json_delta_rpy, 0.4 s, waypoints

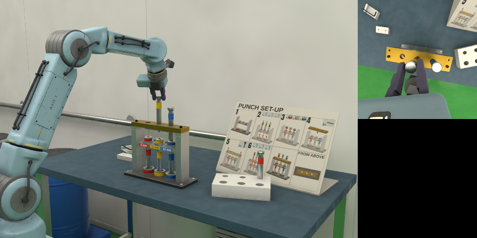R 662 -12 314, 46 17 -87, 34 -94 0, 24. Base. Camera -463 -901 497, 80 58 -18, 59 -81 0

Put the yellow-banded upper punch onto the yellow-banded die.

{"arm": {"position": {"x": -0.7, "y": -1.1, "z": -29.6}, "rotation": {"roll": 0.2, "pitch": 0.2, "yaw": 0.1}, "grip": 0.00}, "base": {"forward": 0.1, "left": 0.0, "turn_left": 0.0}}
